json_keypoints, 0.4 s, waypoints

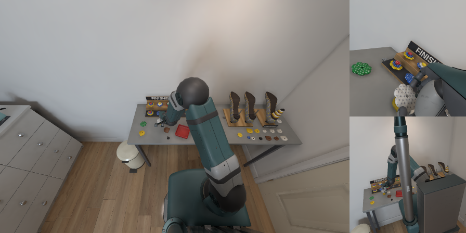R 540 291 59, 6 24 -97, 96 25 12, 29, tips 16 17 107, 16 78 107, 6 44 67. Base. Camera 15 174 802, 61 1 -79, 1 -100 0
{"arm": {"points": [532.3, 261.7, 175.3, 516.0, 284.7, 56.1, 563.4, 296.9, 62.1], "thumb": [15.7, 16.9, 107.1], "index": [15.9, 78.1, 107.5], "middle": [6.0, 44.4, 67.0]}, "base": [0.0, 0.0, 0.000]}

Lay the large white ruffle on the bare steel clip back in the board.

{"arm": {"points": [582.4, 147.4, 159.1, 600.9, 203.4, 52.0, 644.4, 195.9, 65.7], "thumb": [15.8, 18.8, 106.3], "index": [16.2, 74.3, 107.0], "middle": [6.0, 44.3, 66.6]}, "base": [-0.1, 0.0, 0.000]}
